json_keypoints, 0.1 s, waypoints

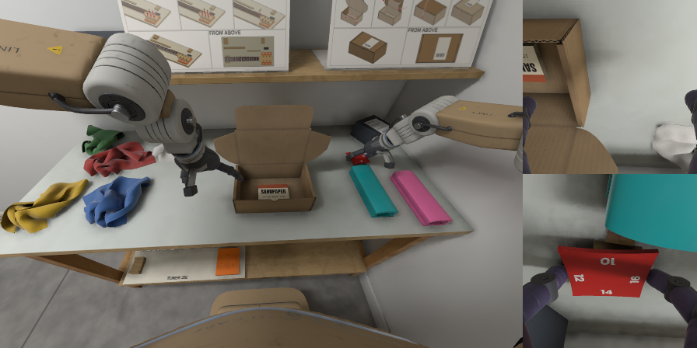R 603 -426 821, 45 8 -89, -15 99 1, 68, tips 0 -45 146, 0 40 147. L 417 112 936, 28 -7 -96, 1 100 -7, 126, tips 0 74 146, 0 -74 147. Base. Head -3 49. Camera 105 -6 1312, 65 -3 -76, -5 -100 0
{"right": {"points": [548.5, -435.0, 927.2, 609.2, -469.2, 820.1, 596.2, -382.5, 820.9], "thumb": [0.0, -44.7, 146.5], "index": [0.0, 39.6, 146.7]}, "left": {"points": [383.1, 120.6, 1051.1, 417.2, 185.2, 931.1, 416.1, 39.5, 941.3], "thumb": [0.0, 74.3, 145.7], "index": [0.0, -73.8, 146.5]}, "base": [0.0, 0.0, 0.000], "head": [-0.051, 0.852]}

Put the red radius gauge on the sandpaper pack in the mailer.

{"right": {"points": [548.9, -434.5, 927.5, 608.8, -467.9, 820.3, 596.5, -383.9, 820.8], "thumb": [0.0, -43.7, 146.4], "index": [0.0, 37.8, 146.6]}, "left": {"points": [382.5, 120.3, 1051.0, 417.0, 185.3, 931.4, 416.0, 39.5, 941.1], "thumb": [0.0, 74.2, 145.7], "index": [0.0, -74.4, 146.3]}, "base": [0.0, -0.1, 0.000]}
